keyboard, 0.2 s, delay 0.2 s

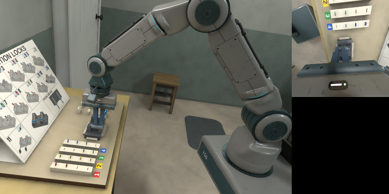R -106 478 659, 0 100 0, -100 0 2, 9. Base. Camera 1390, 7 47 88, 99 -14 0

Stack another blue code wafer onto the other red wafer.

> a13 f16 s34
